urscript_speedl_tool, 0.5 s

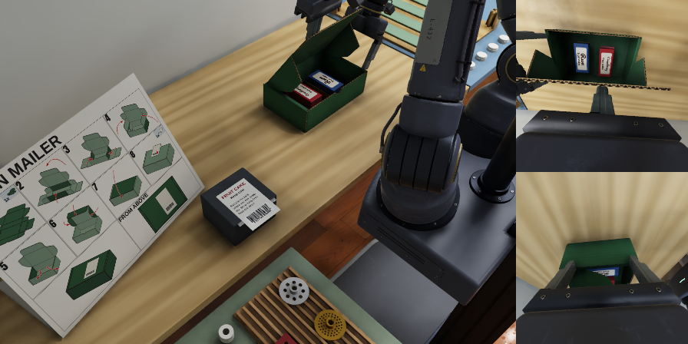R 254 725 1083, -31 90 -30, 68 0 -73, 102. L 128 602 985, -10 99 11, -74 0 -68, 0. Base. Camera 808, 0 74 67, 100 0 0

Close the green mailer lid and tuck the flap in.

speedl(in_tool([0.000, 0.000, 0.000, 0.00, 0.00, 0.00]), a=5) # right
rq_move(19) # right
speedl(in_tool([0.161, 0.000, 0.058, 0.00, -0.07, 0.00]), a=5) # left
rq_move(254) # left
set_base([0.000, 0.000, 0.000])
